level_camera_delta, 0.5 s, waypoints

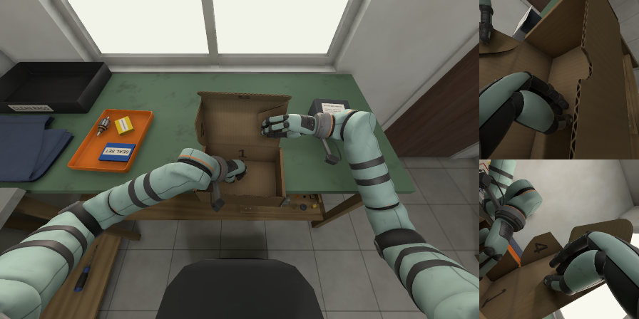R 74 356 300, -75 62 21, -65 -75 -9, 13, tips 13 27 104, 18 52 106, 4 53 105. L -14 487 230, -3 100 7, -79 2 -62, 9, tips 13 -29 104, 18 -50 105, 4 -52 105. Base. Head 0 45. Camera 1262, 0 85 52, 100 0 0

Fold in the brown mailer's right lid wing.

R514499471495500500501t500500500i500500500m500502502 L499507500500500500503t500501501i500498501m500500500 B500500500
